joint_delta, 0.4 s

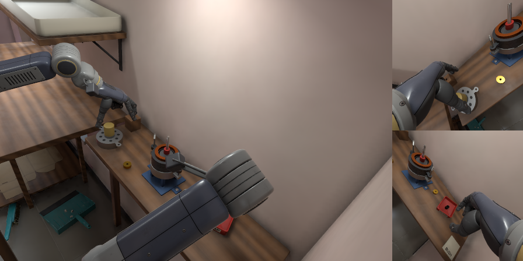R joints 21 37 -4 82 26 -89 -34, 578 -283 153, 0 0 -100, 92 40 0, 23, tips 15 21 124, 15 73 125, 7 44 74, -10 40 66, -21 39 60. L joints 35 42 -57 85 25 -71 17, 591 167 117, 1 -1 -100, -99 16 -1, 96, tips 15 12 123, 24 -104 125, 6 -106 125, -10 -40 66, -22 -39 59. Torso joints 650. Base. Camera 268 -427 587, 63 51 -59, 70 -70 16

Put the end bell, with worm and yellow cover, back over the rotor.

R500501500499500500500500t499500500i500500500m500500500r500500499l500500500 L545463503511443495535500t500500500i500498500m500499500r500500500l500500500 B500500500
